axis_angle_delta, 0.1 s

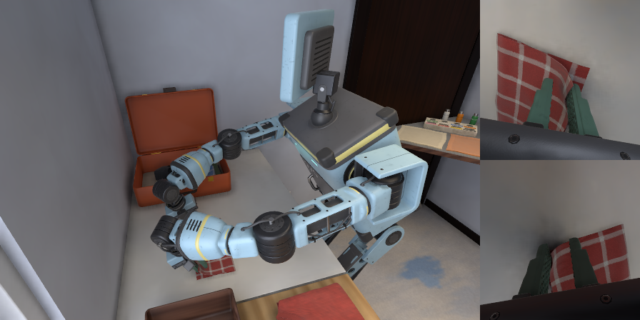R 587 -102 26, -36 -21 -91, -93 0 37, 24. L 586 130 27, -37 -8 -93, 93 0 -37, 19. Base. Camera 584 747 773, -20 -84 -50, -97 25 -3

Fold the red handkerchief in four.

right position: 0.0 0.0 0.0; rotation: -0.37 0.90 -0.23 0.1
left rotation: 0.05 1.00 0.07 0.1; gripper: 2.4
base: 0.0 0.0 0.0
